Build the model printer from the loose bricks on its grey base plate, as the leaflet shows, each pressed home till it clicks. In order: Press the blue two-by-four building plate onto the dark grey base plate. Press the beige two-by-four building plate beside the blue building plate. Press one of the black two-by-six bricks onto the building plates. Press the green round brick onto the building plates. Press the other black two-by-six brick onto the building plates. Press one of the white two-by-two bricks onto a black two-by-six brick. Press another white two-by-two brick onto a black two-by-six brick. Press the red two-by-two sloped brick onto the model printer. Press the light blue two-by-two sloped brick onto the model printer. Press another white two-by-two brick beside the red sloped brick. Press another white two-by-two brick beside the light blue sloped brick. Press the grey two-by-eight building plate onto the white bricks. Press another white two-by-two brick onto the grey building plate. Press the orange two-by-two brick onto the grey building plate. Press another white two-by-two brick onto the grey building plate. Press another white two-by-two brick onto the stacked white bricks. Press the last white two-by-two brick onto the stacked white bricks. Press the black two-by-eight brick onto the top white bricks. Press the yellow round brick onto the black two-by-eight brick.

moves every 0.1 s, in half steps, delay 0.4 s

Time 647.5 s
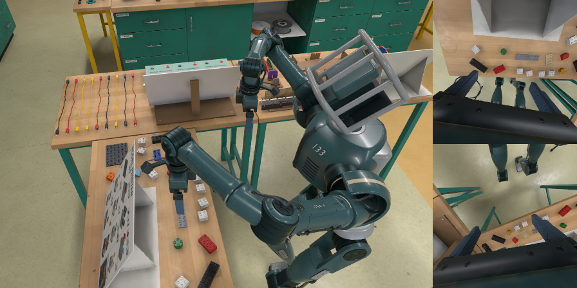C544 R535690478500600500500500400110e557647549 L482693399500600501500499600110e537652350

hold
R500496500 L500496500
R500484500e500484500 L500484500e500484500
R500466500e500466500 L500466500e500466500
R500452500e500454500 L500452500e500454500
R500446500e500452497 L500446500e500452503
R500452500e502454499 L500452500e501454502
R500456500e500458500 L500456500e500456500
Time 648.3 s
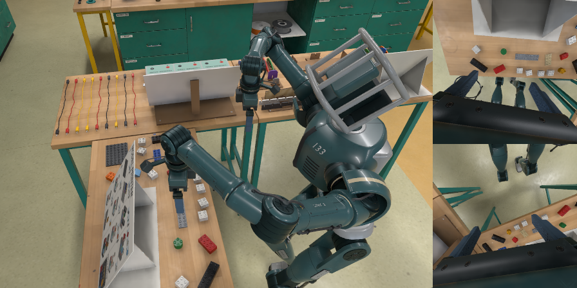C544 R535687478500600500500500400110e557646549 L482691399500600501500499600110e537651350

R500458500e500458500 L500458500e500458500
R500458500e500458500 L500458500e500458500
R500460500e500458500 L500460500e500458500
R500462500e498460501 L500462500e499460498
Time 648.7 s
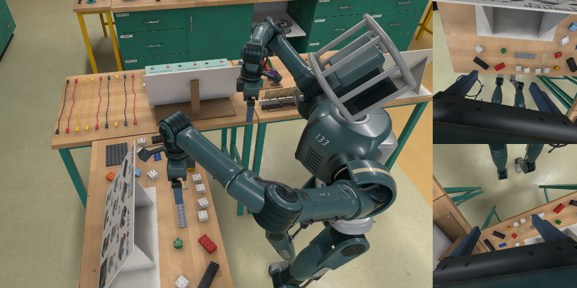C544 R535675478500600500500500400110e557634549 L482679399500600501500499600110e538639351

R500472500e500464503 L500472500e499464496
hold
hold
hold
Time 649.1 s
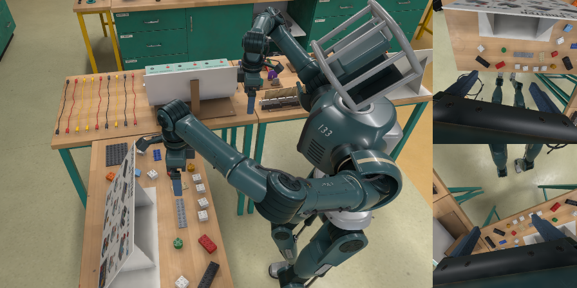C544 R535668478500600500500500400110e557627549 L482671399500600501500499600110e538632351

hold
hold
hold
B500498505
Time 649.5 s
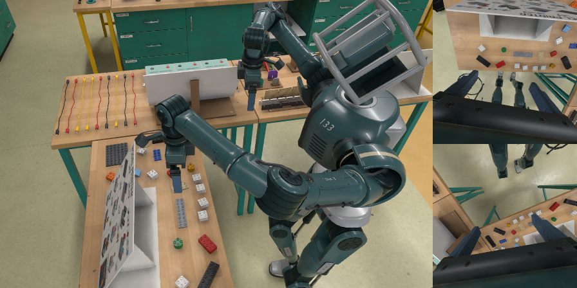C544 R535665478500600500500500400110e557623549 L482669399500600501500499600110e537628350

B501495514
B502491524
B503488534
B503484544
B504481552
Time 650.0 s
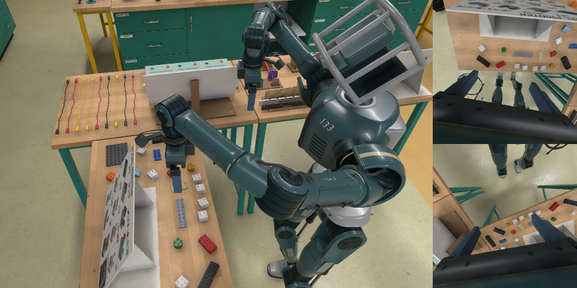C544 R534665478500600500500500400110e556623549 L482669399500600501499499600110e538628350

B505479560
B506477566
B507474572
B507472576
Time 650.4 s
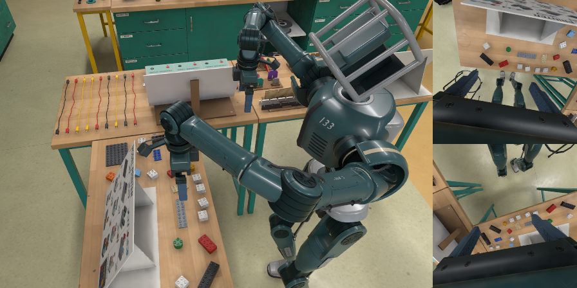C544 R530665475500600500510500400110e545623548 L485669392500600501490499599110e545628348

B507471581
B508471583
B508471584
B508471583
